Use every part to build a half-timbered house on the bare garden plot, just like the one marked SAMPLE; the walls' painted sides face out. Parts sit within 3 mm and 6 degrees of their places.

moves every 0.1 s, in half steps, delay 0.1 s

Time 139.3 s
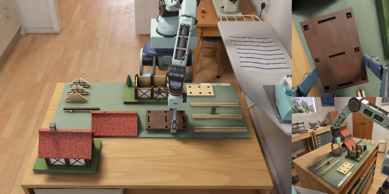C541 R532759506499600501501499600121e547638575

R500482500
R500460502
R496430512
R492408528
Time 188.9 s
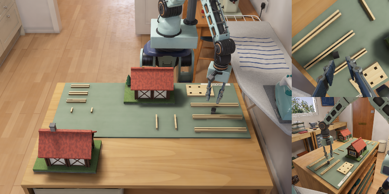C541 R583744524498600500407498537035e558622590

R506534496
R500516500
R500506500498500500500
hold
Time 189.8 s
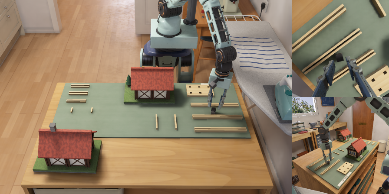C541 R584750524498600499407499537035e559625588

R500534500
R500526502500502500500
R500514500
hold
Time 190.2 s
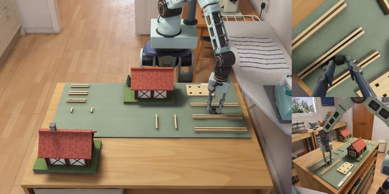C541 R584756524498600499408499538035e560628586

hold
hold
R500500502500500500480
hold
R500500500
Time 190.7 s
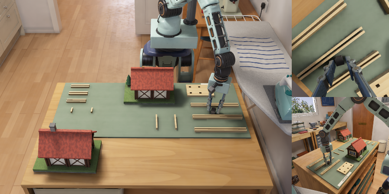C541 R584756524498600499408499538024e560628586

hold
hold
hold
R500500500500500500493
R500500500500500500504
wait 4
R498482500
R494460502
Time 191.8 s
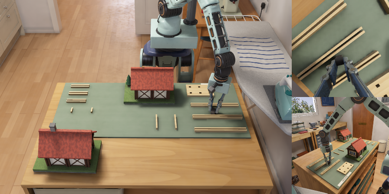C541 R584756524498600499408499538021e560627586

R474436510500498500500
R452422520500496500500
R428420532500492500500
R410428540502488500500
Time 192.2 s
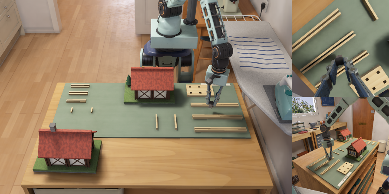C541 R576741527499600498407500536021e552616595

R400436544502486500500
R396444546502486500500
R394448548502484502500
R394448546502484502500
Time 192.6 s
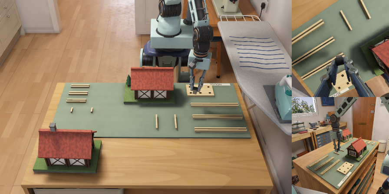C541 R551726537499600498403500524021e540604609

R394448546502484502500
R394446546502484502500
R394448546502484502500
R394448546502484502500
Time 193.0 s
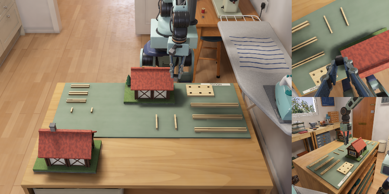C541 R530715546499600498401499514021e532598623

R394448544500486500500
R394452546500486500500
R400468544502490502500
R414490536502494502500
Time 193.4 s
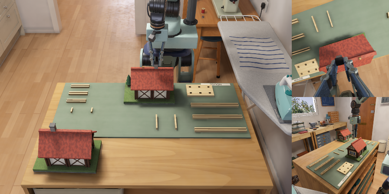C541 R507705556500600497400500503021e529596633

R446512522
R476526510
R494520502
hold
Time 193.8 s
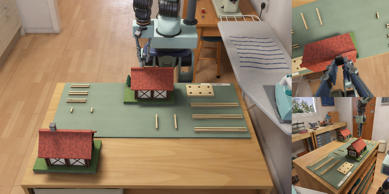C541 R497708560499600498400499501021e527596632

hold
hold
R500504500498500502500
R500508500496500504500
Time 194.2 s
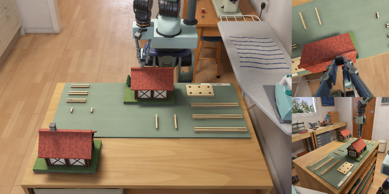C541 R497708560498600498400499501021e528596633

R500512500
R500512500
R500514500502500498500
R500510500
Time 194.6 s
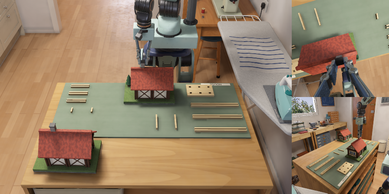C541 R497710560497600496400497501021e527596632

hold
R500502500
hold
hold
R500502500500500500515
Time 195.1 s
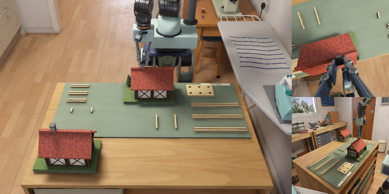C541 R497711560498600497400498501021e527596631

hold
hold
hold
hold
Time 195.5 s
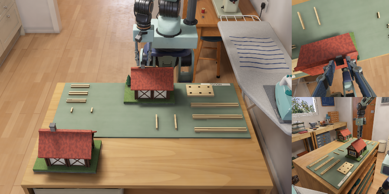C541 R497712560498600497400498501036e527596631

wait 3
Re508500494
R500498500500500500540
R500488500500500500540
R498474500500500500540
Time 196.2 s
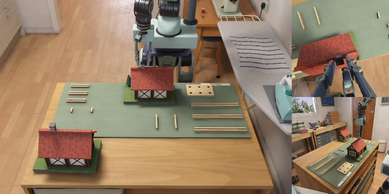C541 R497711560498600497400498501041e528596631

R502452504500500500540
R506434510500500500530
R514426534
R522430560
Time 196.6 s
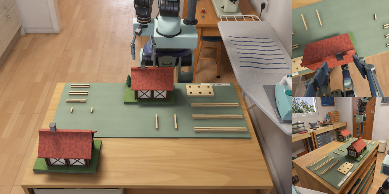C541 R498700562498600496400498501083e530594641

R526446570
R526464566
R520480550
R512488532
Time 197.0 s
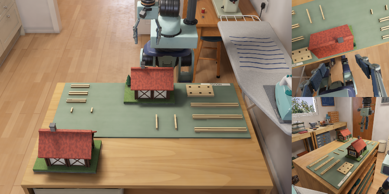C541 R503689576498600496400498501090e533594659

R506494516
hold
hold
hold
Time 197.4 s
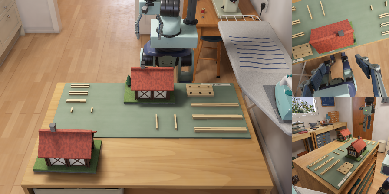C541 R504688579498600496400498501090e533594662

hold
hold
hold
hold
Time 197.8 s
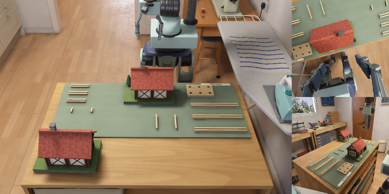C541 R504688579498600497400498501090e533594661

hold
hold
hold
hold
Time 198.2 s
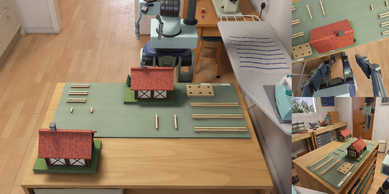C541 R504688579498600497400498501090e533594661

done
